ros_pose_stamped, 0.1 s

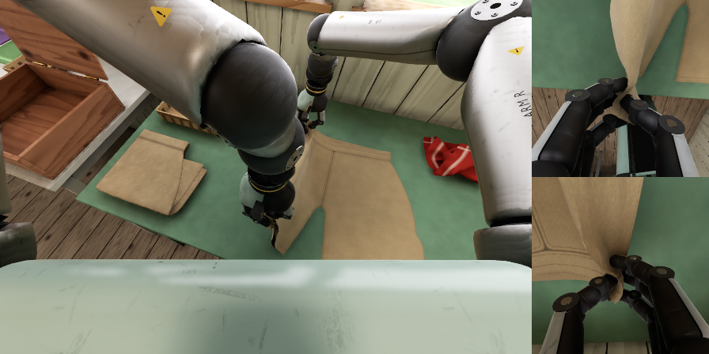R 645 -146 70, -1 0 -100, 32 95 0, 2, tips 0 -12 144, 23 -3 144, 0 8 147, -23 -3 143. L 273 -2 205, 0 1 -100, -34 -94 -1, 1, tips 0 8 144, 23 1 145, 0 -11 148, -23 8 140. Base. Head 0 60. Camera 122 -1 619, 49 0 -87, 0 -100 0
right_pose: {position: {x: 0.6451, y: -0.1465, z: 0.0702}, orientation: {x: -0.164, y: -0.986, z: 0.000, w: 0.007}}
right_gripper: {position: 0.0021}
right_thumb: {thumb_x: 0.0000, thumb_y: -0.0116, thumb_z: 0.1438}
right_index: {index_x: 0.0230, index_y: -0.0027, index_z: 0.1441}
right_middle: {middle_x: 0.0000, middle_y: 0.0082, middle_z: 0.1473}
right_ring: {ring_x: -0.0230, ring_y: -0.0027, ring_z: 0.1433}
left_pose: {position: {x: 0.2728, y: -0.0023, z: 0.2048}, orientation: {x: -0.985, y: 0.174, z: 0.000, w: 0.007}}
left_gripper: {position: 0.0011}
left_thumb: {thumb_x: 0.0000, thumb_y: 0.0083, thumb_z: 0.1436}
left_index: {index_x: 0.0230, index_y: 0.0011, index_z: 0.1448}
left_middle: {middle_x: 0.0000, middle_y: -0.0105, middle_z: 0.1483}
left_ring: {ring_x: -0.0230, ring_y: 0.0080, ring_z: 0.1402}
base: {forward: 0.0000, left: 0.0000, turn_left: 0.000}
head: {pan: 0.001, tilt: 1.051}

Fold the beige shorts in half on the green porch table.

right_pose: {position: {x: 0.6465, y: -0.1489, z: 0.0722}, orientation: {x: -0.164, y: -0.986, z: 0.001, w: 0.004}}
right_gripper: {position: 0.0000}
right_thumb: {thumb_x: 0.0000, thumb_y: 0.0132, thumb_z: 0.1300}
right_index: {index_x: 0.0230, index_y: -0.0108, index_z: 0.1391}
right_middle: {middle_x: 0.0000, middle_y: -0.0099, middle_z: 0.1392}
right_ring: {ring_x: -0.0230, ring_y: -0.0091, ring_z: 0.1397}
left_pose: {position: {x: 0.2680, y: -0.0119, z: 0.2112}, orientation: {x: -0.985, y: 0.175, z: 0.000, w: 0.006}}
left_gripper: {position: 0.0002}
left_thumb: {thumb_x: 0.0000, thumb_y: -0.0148, thumb_z: 0.1295}
left_index: {index_x: 0.0230, index_y: 0.0110, index_z: 0.1393}
left_middle: {middle_x: 0.0000, middle_y: 0.0103, middle_z: 0.1391}
left_ring: {ring_x: -0.0230, ring_y: 0.0092, ring_z: 0.1397}
base: {forward: -0.0001, left: -0.0001, turn_left: 0.000}
